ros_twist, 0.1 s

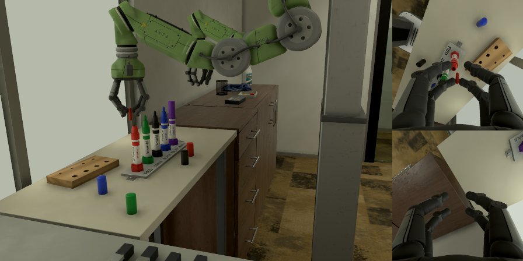R 441 -351 205, 0 0 -100, 50 87 0, 31, tips 19 -24 147, 18 24 146, -18 23 147, -18 -23 146. L 454 232 195, 2 0 -100, 86 51 2, 22, tips 19 19 147, 18 -19 147, -18 -10 144, -18 10 143. Base. Camera -64 1125 398, 33 -91 -25, -94 -33 -2

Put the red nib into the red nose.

right_twist: {linear: {x: 0.000, y: 0.000, z: 0.000}, angular: {x: 0.00, y: 0.00, z: 0.00}}
right_gripper: {position: 0.031}
right_thumb: {thumb_x: 0.000, thumb_y: 0.000, thumb_z: 0.000}
right_index: {index_x: 0.000, index_y: 0.000, index_z: 0.000}
right_middle: {middle_x: 0.000, middle_y: 0.000, middle_z: 0.000}
right_ring: {ring_x: 0.000, ring_y: 0.000, ring_z: 0.000}
left_twist: {linear: {x: -0.032, y: -0.004, z: -0.032}, angular: {x: 0.00, y: 0.00, z: 0.00}}
left_gripper: {position: 0.022}
left_thumb: {thumb_x: 0.000, thumb_y: 0.000, thumb_z: 0.000}
left_index: {index_x: 0.000, index_y: 0.000, index_z: 0.000}
left_middle: {middle_x: 0.000, middle_y: 0.000, middle_z: 0.000}
left_ring: {ring_x: 0.000, ring_y: 0.000, ring_z: 0.000}
cmd_vel: {linear: {x: 0.000, y: 0.000}, angular: {z: 0.00}}
